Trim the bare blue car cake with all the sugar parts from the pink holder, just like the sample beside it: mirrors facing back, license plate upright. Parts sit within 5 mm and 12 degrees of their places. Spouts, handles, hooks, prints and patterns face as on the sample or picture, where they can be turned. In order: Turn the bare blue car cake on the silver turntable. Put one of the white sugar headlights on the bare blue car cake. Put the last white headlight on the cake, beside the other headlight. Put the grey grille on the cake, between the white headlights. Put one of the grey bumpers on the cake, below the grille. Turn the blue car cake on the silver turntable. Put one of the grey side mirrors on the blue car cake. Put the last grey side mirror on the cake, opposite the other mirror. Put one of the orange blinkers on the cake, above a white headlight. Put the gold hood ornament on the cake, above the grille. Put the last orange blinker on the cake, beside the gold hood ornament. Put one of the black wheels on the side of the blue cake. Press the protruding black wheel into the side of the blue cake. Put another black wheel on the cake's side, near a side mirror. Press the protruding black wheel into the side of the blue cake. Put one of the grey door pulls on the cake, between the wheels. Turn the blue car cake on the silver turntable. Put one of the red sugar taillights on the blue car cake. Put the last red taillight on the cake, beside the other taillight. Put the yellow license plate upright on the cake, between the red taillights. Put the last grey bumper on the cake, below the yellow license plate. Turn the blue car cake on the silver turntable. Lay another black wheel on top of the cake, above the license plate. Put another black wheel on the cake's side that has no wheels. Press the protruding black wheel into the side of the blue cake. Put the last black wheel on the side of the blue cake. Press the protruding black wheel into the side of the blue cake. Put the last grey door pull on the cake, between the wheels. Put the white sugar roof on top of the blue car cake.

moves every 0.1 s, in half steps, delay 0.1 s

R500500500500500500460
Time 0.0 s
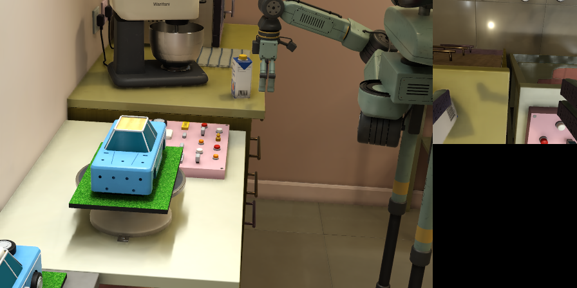C522 R546662779500600500500500400120e631632784

R500500490500500500460e503488494
R499500473500500500460e508470487
R497502449498500502500e506468487
R495504418e499478492
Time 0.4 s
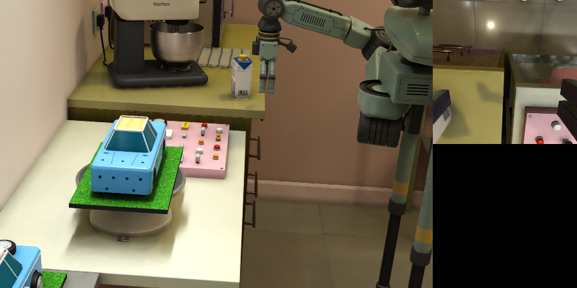C522 R546663771499600499499499400120e633627782

R494504399498498502500e486492499
R494504391496498501460e475500504
R493504393496500501460e471496503
R494504389496500501460e463492501
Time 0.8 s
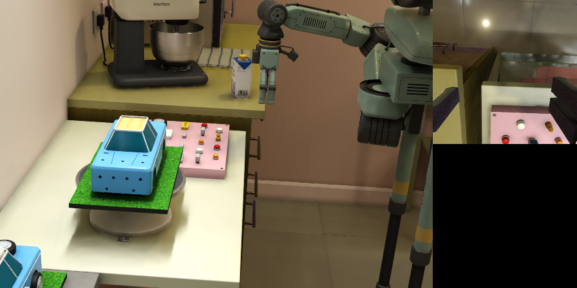C522 R545664747498600498500498400092e628625781

R494504389496498501460e455494502
R492504387494498501460e445494500
R492504389494500501462e430506503
R494504389495500503500e427500499
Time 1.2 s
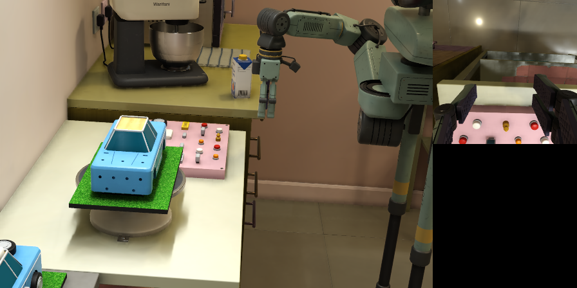C522 R544665723498600496501496400056e616624781

R494504391495498503500e418500493
R494504387e403506488
R492506387496498501500e391512482
R492504389494500501500e396502471
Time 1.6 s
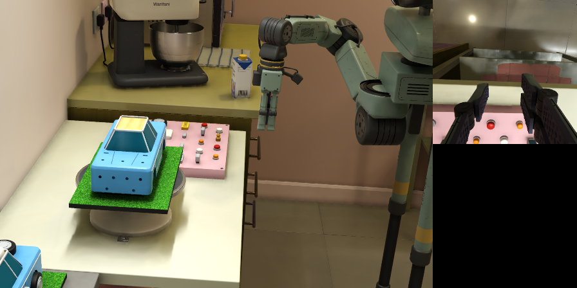C522 R543666701496600494502494400041e595624778

R493504393e397502463
R493504393495498503500e389514453
R492504391495498503500e389514443
R492504389e389514431
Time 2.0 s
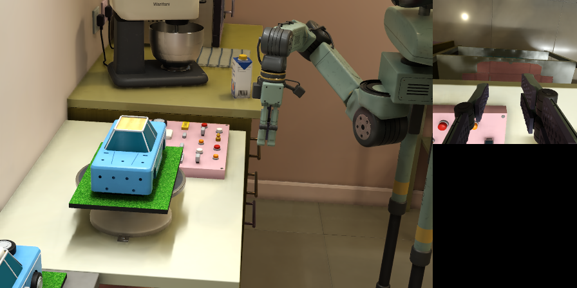C522 R541667674495599491503491400040e571625767

R494504391496500501500e404506423
R494504389495498503500e410510416
R493504393495498503500e425502413
R492504391e428508407
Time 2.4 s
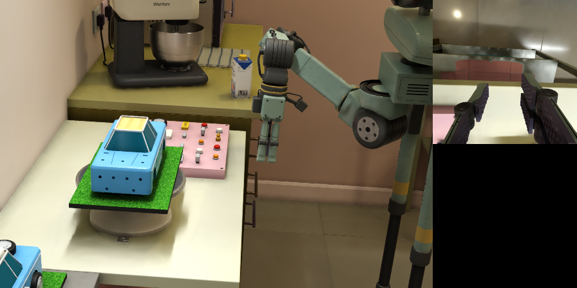C522 R541668653494599489504489401040e551626748

R492504389495500503500e435510403
R492504389495500503500
R492504391495500503500e453510400
R494504391495498503500e456522396
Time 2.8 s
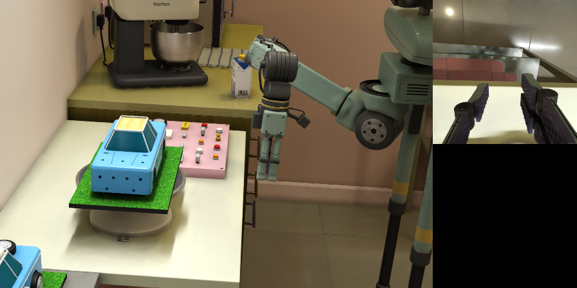C522 R539668629493599487504487401040e539627725

R491506393496498501500e470510399
R491504393496500501500e483498403
R492502391495500503500e491496403
R490504388495498503500e498498402
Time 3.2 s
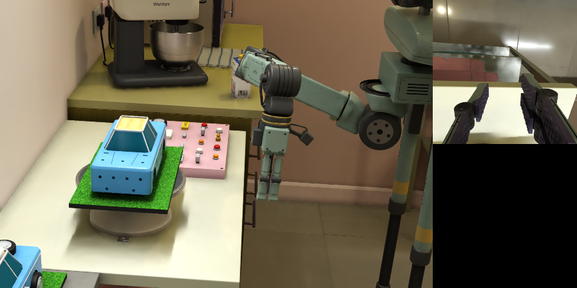C522 R538670602492599485505485401040e534628702

R490504388495498503500e504498403
R491504393495500503500e508502404
R492504391495500503500e514506403
R490504390495500503500e520508404
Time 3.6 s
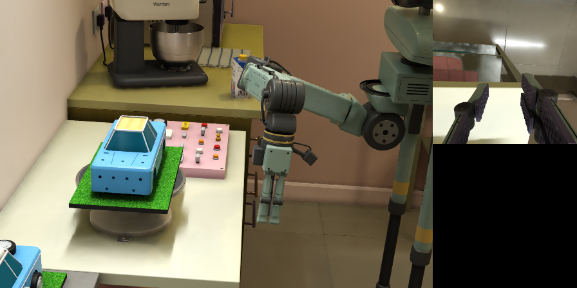C522 R537671578492598483505483402040e536628680

R488504390495498503500e526510401
R488504390495498505500e533514398
R490504390e542516402
R490504390493500503500e551514398
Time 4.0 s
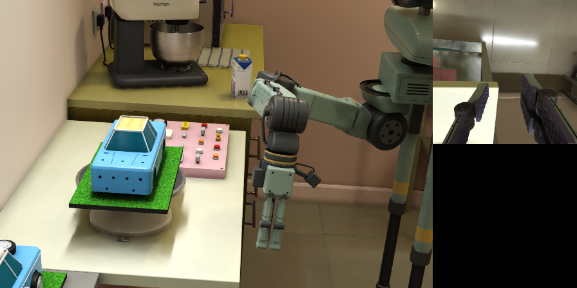C522 R536672553490598481506481402040e545631656

R489504396e563514402
R488502398495498503500
R489502417
R490502441495500503500
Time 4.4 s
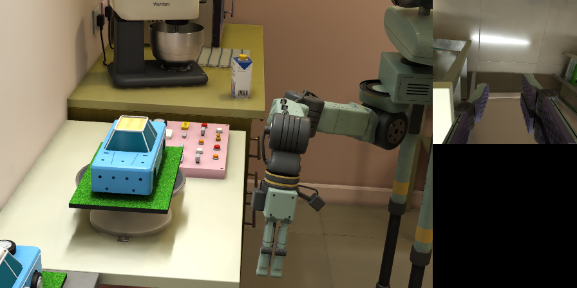C522 R536673535490597479507479402040e562635633

R492500466
hold
hold
R496500501500500502500
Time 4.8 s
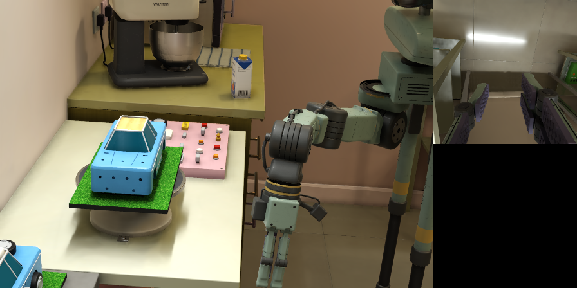C522 R535673531489597477507478403040e569636628

hold
hold
hold
R496500501
hold
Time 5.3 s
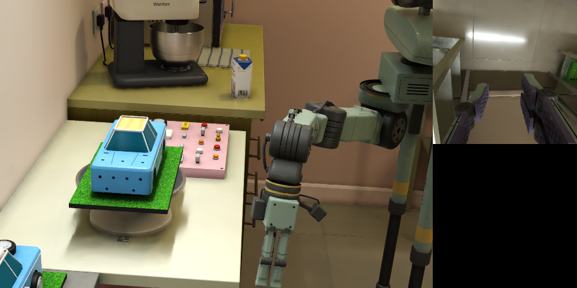C522 R535673531489597477507478403040e568636628

hold
hold
hold
R502496498500498500500
R505492495500496502500
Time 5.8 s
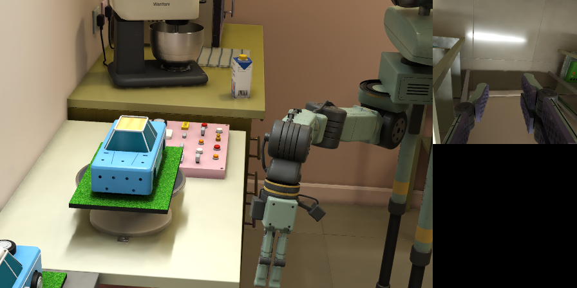C522 R535672531489597477508478403040e569636628

R508488491497494504500
R510486490497492506500
R511480486497488506500e506500499
R513474482495486505500e511502496
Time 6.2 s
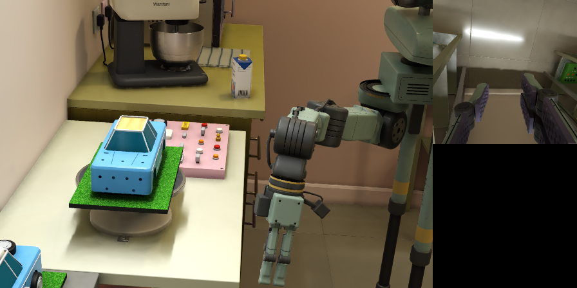C522 R537669528487596474515476404040e570635627

R515472483495486507500e509500494
R516466481494484509500e511498498
R518462479492482511500e510498492
R516460479492480511500e511498494
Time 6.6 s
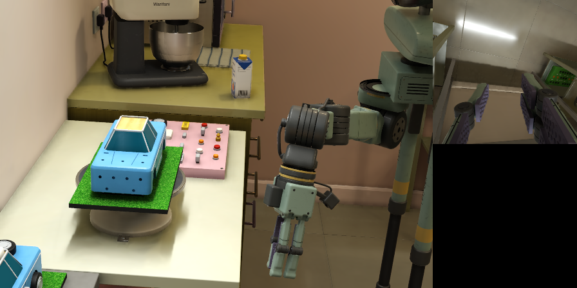C522 R541661524484593467530473409040e572635626

R516456479492480513500e512496490
R514452480492482513500e511496494
R511452482492480513500e513498496
R507452485491480515500e512498492
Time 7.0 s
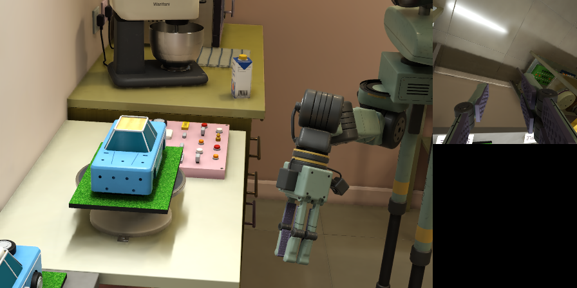C522 R543651520482590459545471416040e575634624

R504454489493482515500e511500494
R502456490494484513500e514500492
R497458493494486513500e512500492
R493462495495486513500e513502496
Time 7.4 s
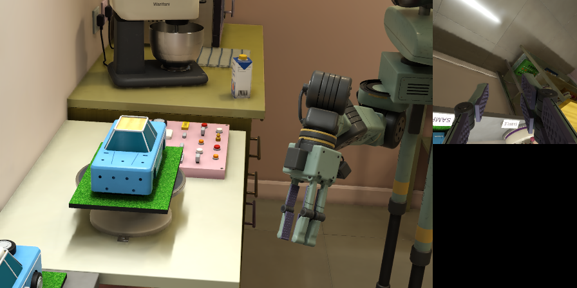C522 R543640518479585451560472425040e578634623

R488466500495486513500e510502492
R485476503498488512500e509506494
R481486505500490510500e511504494
R479492506502490511500e512504492
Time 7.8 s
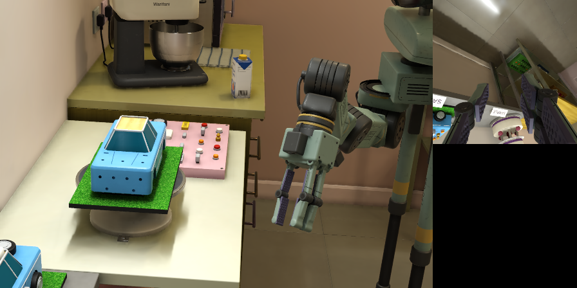C522 R540636519477582448569476431040e580634622

R478502510504490509500e509508494
R477510512505492507500e508508491
R477520512507492505500e512508490
R479528512509490504500e512508492
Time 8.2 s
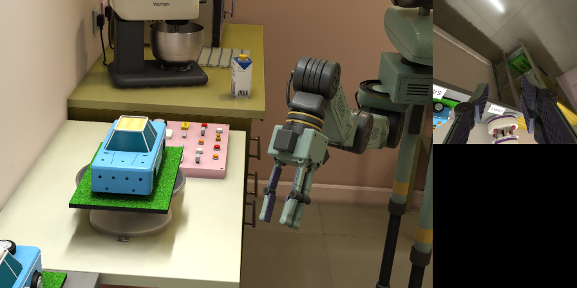C522 R535639521477584450575482436040e583636620

R481536515511490504500e508510489
R485542516514492503500e510510492
R489546514514492503500e508508491
R494548513514490501500e509510494
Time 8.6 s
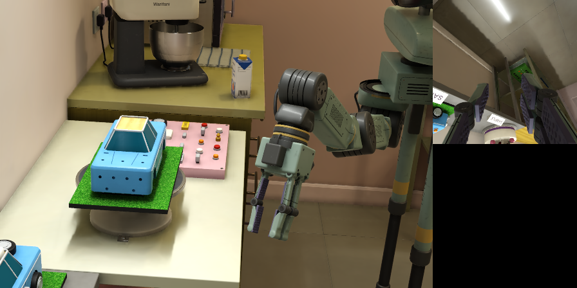C522 R532648524479588457579490440040e584638618

R495552515516490501500e510512492
R499552514516490499500e509508494
R504554513516490499500e509510494
R504550513514488499500e509510494
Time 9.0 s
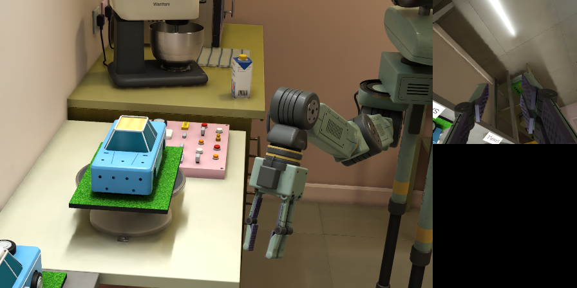C522 R532658527483592465583495445040e586641617

R506548511514490499500e507510497
R506540511513492498500e507508497
R508536510511490498500e507508495
R509532508509492498500e507506495
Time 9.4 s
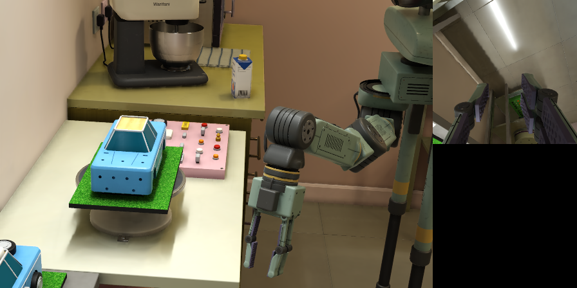C522 R533668529487595472588498452040e588643616

R507526507508494499500e505506497
R505520505506496499500e502504498
R504514503504496499500
R504508503
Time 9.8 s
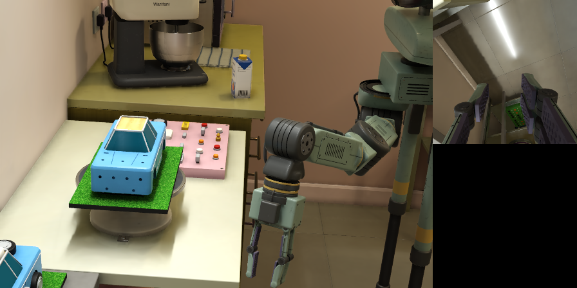C522 R534672530488596476589500455041e589644615

R502504502502500500500
hold
hold
R500498500
R500490500e500486502
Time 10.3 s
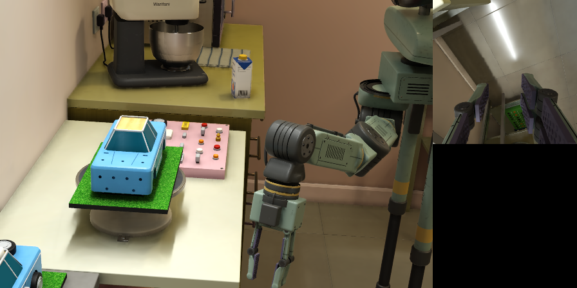C522 R534673531488597477589500455040e589644615

R500474500e500472502
R500460500e498462502
R500462500e500462500
R500474498e502472498
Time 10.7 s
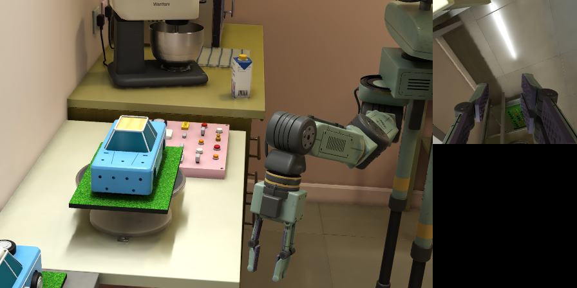C522 R534666531488597477589500455040e589637616

R500488498
hold
hold
hold
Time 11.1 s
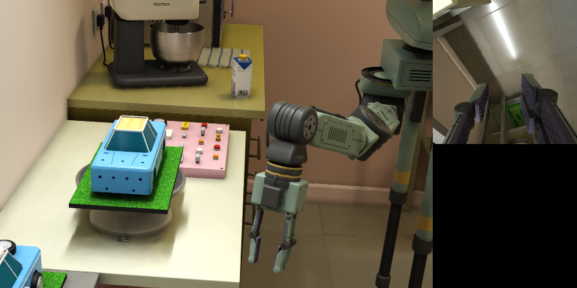C522 R534664530488597477589500455040e589635615

hold
B501499501
B504495506
B510488515
B517480525
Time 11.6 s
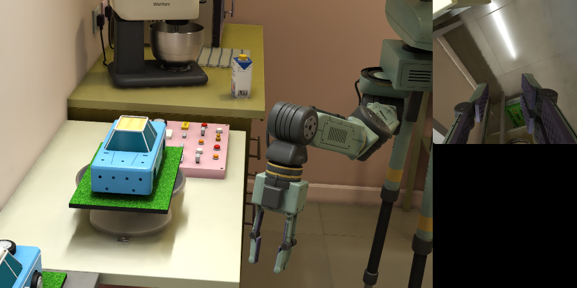C522 R536664530489597477590500457040e588635616

B524473533
R498500502 B529468540
B531466544
B532465545
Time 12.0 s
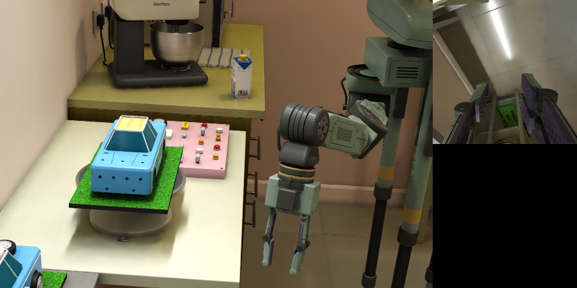C522 R543664528491597476594500466040e587635619

B532464546
B529467542
B526471537
B521477530
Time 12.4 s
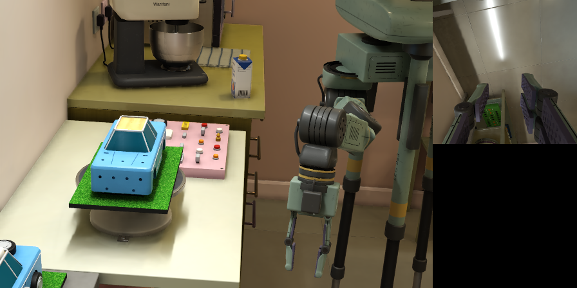C522 R553664527494597475598500479040e584635623

B514484521
B507492511
hold
hold
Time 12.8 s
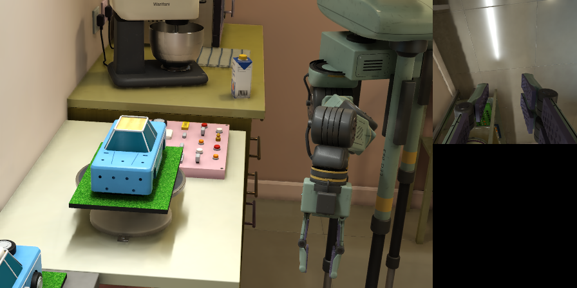C522 R557664527496597474599500485040e583635624

hold
hold
hold
R493490507500502502460
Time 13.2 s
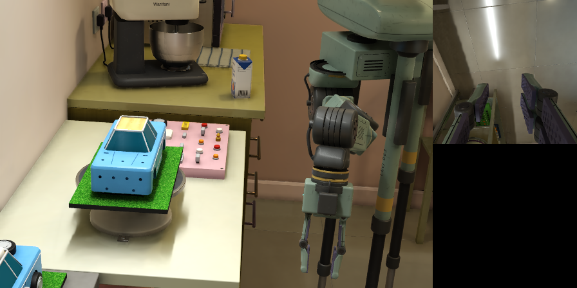C522 R558664526496597474599500485040e584635624

R481480517500506502500
R453480532499510504500
R425486545501514508500
R407494550501516508500
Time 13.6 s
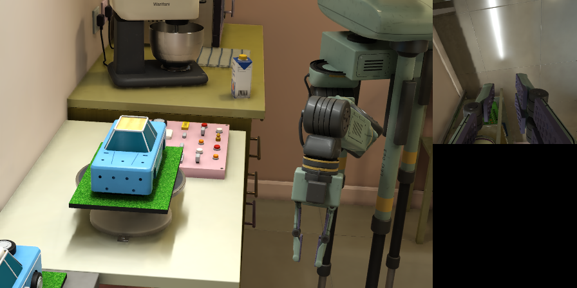C522 R547660533491596474597503477018e587639623

R404496547501516508500
R400496547500518510500
R400498547500518510500e478512498
R402496547501518508500
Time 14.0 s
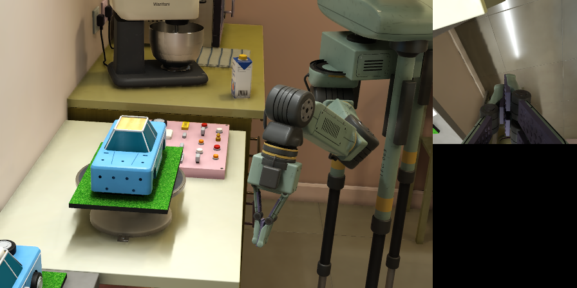C522 R523659544480595476593510464000e584644623

R402494547499518508500
R402496545498516510500
R400496547500516510500
R401496549500518510500
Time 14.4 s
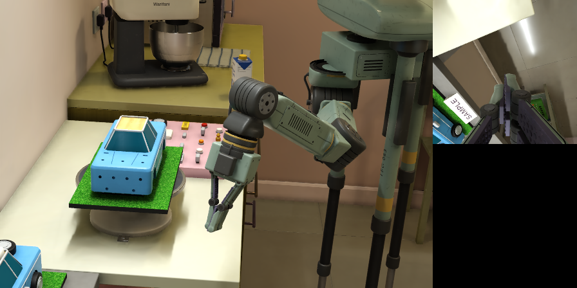C522 R504658553472593478587515454000e575646623

R403498551500518510500
R409504552499516508500e466508506
R420510550499516508500
R446512541499512506500
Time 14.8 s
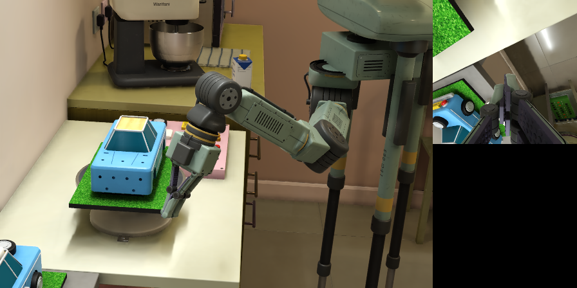C522 R482659565463591481579520442000e567649624

R468514529501508504500
R487508514
hold
R500500500
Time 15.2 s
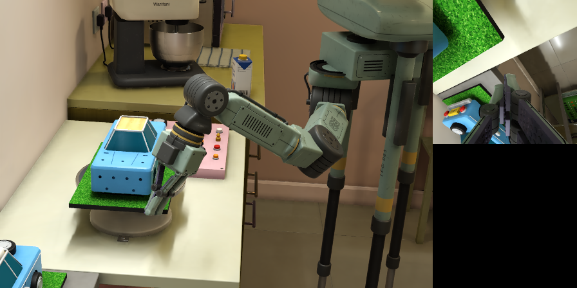C522 R480661568462591483577521440000e566651625

hold
hold
hold
R502500498
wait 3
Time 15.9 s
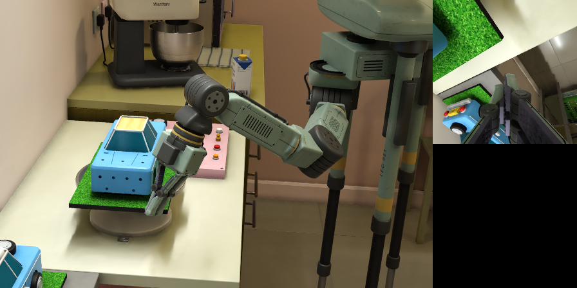C522 R480661568462591483577521440000e566651625

R501512508
R499526516
R498536522
R497536526
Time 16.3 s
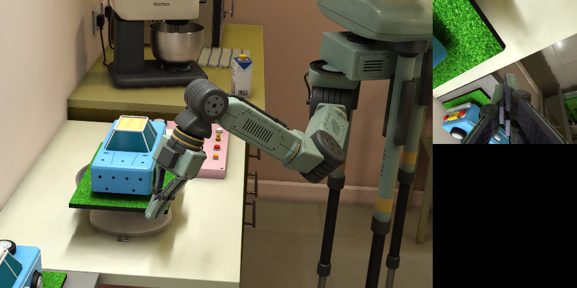C522 R480667572462591482577521440000e568656624

R501524527500502500500
R508508524500504500500
R522500522498510498500
R534500527499516494500e529504495
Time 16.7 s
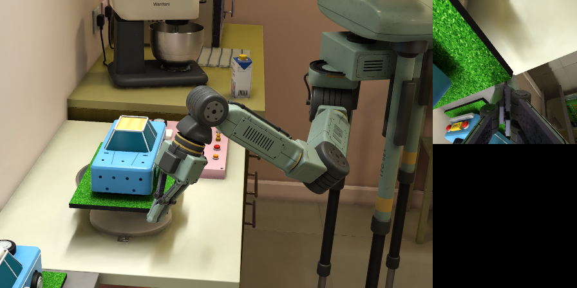C522 R483669577462591483574519436000e572661624

R546500535500524490500e540502495
R555498543500530490500e546500494
R559498545500534488500e558486494
R558498551500536488500e566466494
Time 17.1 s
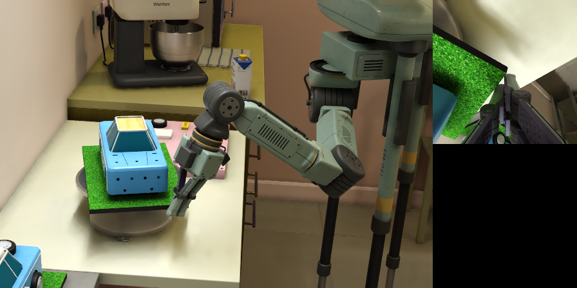C522 R493669585466593490561514422000e583661623

R553498555499534486500e565462498
R550498558499534486500e561460501
R546500561501536486500
R541498563500536488500e548446505
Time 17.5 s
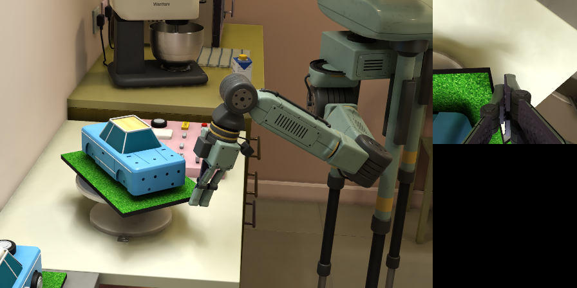C522 R504668598473596497540508409000e596654623

R534500567500536488500e553428510
R530498571501536486500e539432511
R521500571501536486500e519446510
R516496570500534488500e513452508
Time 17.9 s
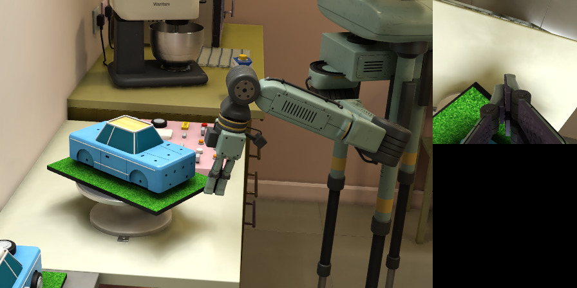C522 R511668613483599502515505401000e605640625

R510500567500530490500e504454509
R505500552499526492500e497470506
R501498541501520494500e492488501
R500498531501514494500e490496498
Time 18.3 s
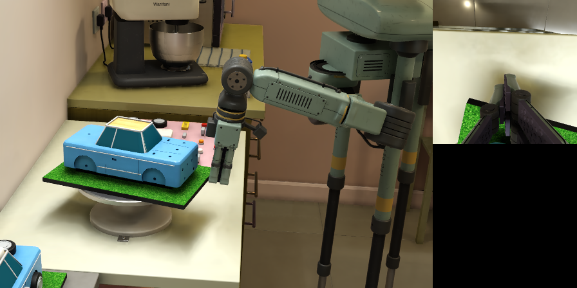C522 R512668626491599505494504400000e605634626

R507496520501510496500e500490502
R514492511500506498500e513478508
R520482504500500498500e522464514
R521474508500494498533e522466514
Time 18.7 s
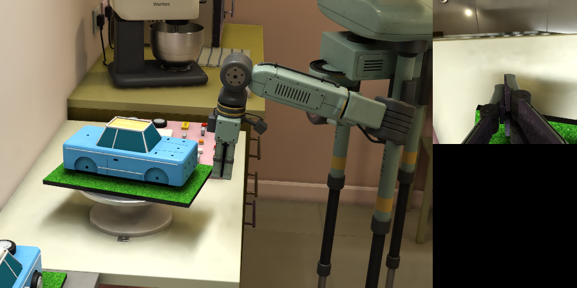C522 R516666628493600505491504400000e607629628

R524474537500484498500e524470515
R521478571500476498500e521468516
R511484596498472498500e509462516
R499496604501472496500e492460513
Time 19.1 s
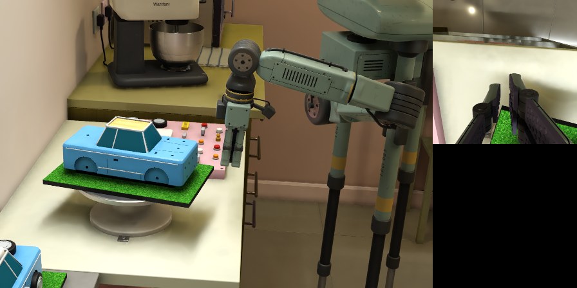C522 R519662645494600502510503400024e611621631

R489504606501470496500e474464507
R481508604500470498500e452486495
R474510607500470498500e430502485
R469512602501470496500e415504484
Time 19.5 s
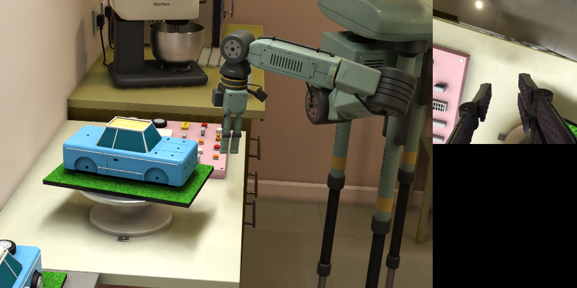C522 R514663667496600501532502405033e601617631

R465514601503470496500e400506490
R461514601502470498500e391510494
R460516596500472498500e390508502
R460522596500470498500e382512511
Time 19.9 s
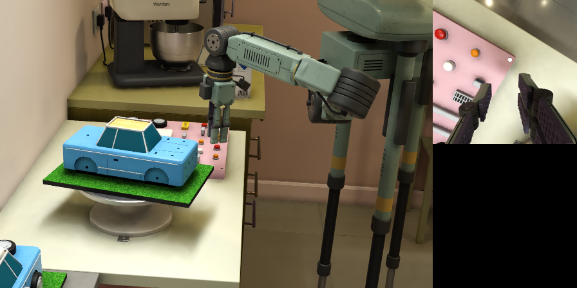C522 R507666687498600500550501413033e578617630

R463528593500470498500e391508519
R467532581500474498500e399518520
R476534554500480498500e428522515
R487530528502486500500
